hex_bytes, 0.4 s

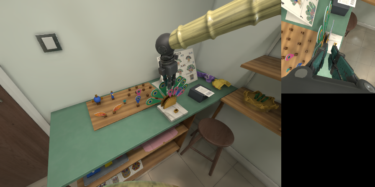R 165 358 537, 26 95 17, 51 2 -86, 13. Base. Head 0 39. Camera 596, 0 63 78, 100 0 0

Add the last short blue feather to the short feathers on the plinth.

64D6C558D8037737FDC48800800800800800
